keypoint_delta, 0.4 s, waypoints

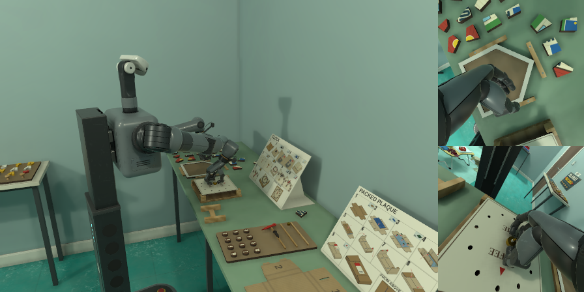R -39 787 1678, 2 100 -4, -98 1 -18, 15, tips 17 24 108, 26 68 109, 6 44 75, -13 40 67. L -75 722 1951, 42 70 -58, 28 -70 -65, 29, tips 17 -24 124, 26 -69 125, 6 -70 125, -15 -70 121. Base. Camera 830, -1 32 95, 100 2 0

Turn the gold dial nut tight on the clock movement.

R500500501495500499504500500t500503500i499497500m500500500r500500500 L500500499499503504502496498t500500500i500499500m500500500r500500500 B500500500
